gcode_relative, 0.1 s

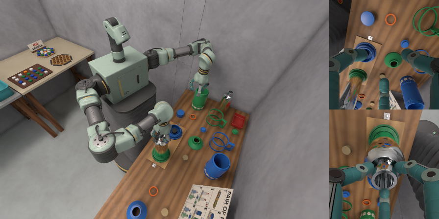R 415 -44 260, 0 1 -100, -99 14 1, 38, tips 0 -26 146, 24 13 146, -23 14 147. L 370 330 344, 0 -1 -100, 40 92 0, 61, tips 0 39 147, 33 -19 147, -33 -19 147. Base. Camera 698 -355 1025, -42 47 -78, 71 70 4

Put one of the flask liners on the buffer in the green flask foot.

T1 G91 G1 X0.0 Y-0.2 Z0.7 A0.0 B0.0 C0.0 S45.6
T1 M100 (thumb) 0.0 -3.6 0.1
T1 M100 (index) 3.2 2.0 0.1
T1 M100 (middle) -3.7 2.1 0.1
T2 G91 G1 X-0.2 Y-0.1 Z1.3 A0.0 B0.0 C0.0 S61.7
